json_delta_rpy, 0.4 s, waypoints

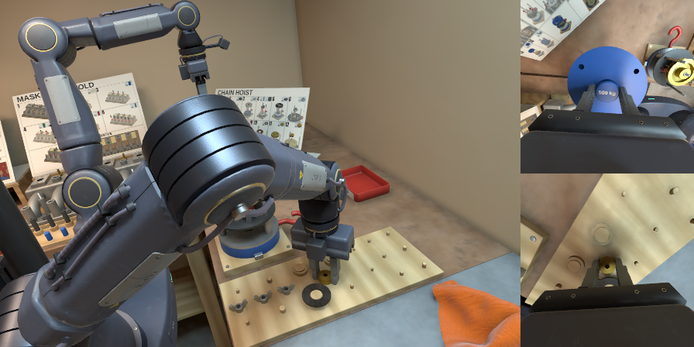R 494 -105 25, 0 0 -100, 71 -71 0, 29. L 372 346 313, 0 0 -100, 0 -100 0, 43. Base. Camera 300 -563 525, 18 87 -45, 95 -28 -16

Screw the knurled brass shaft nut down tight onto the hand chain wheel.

{"right": {"position": {"x": 0.3, "y": -0.5, "z": 7.3}, "grip": 0.00}, "left": {"position": {"x": 0.0, "y": -0.1, "z": 1.5}, "grip": 0.30}, "base": {"forward": -0.1, "left": -0.1, "turn_left": 0.0}}
